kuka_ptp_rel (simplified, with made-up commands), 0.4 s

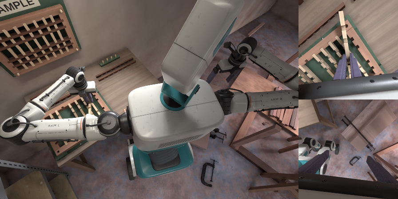R joints 46 117 -22 138 -58 94 -146, 225 -370 1039, 0 0 -100, 0 -100 0, 128. L joints 99 85 -105 126 87 -84 38, 336 365 875, 1 -1 -100, -6 -100 1, 11. Torso joints 338. Base. Camera -162 194 1729, 45 -19 -87, -24 -97 9

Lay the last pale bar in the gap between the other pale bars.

R: PTP_REL {A1 0.01, A2 -0.01, A3 -0.11, A4 0.07, A5 -0.09, A6 -0.08, A7 0.03}
L: PTP_REL {A1 3.92, A2 19.80, A3 -2.04, A4 3.81, A5 -2.63, A6 -4.18, A7 0.83}
L: GRIP(0.0)
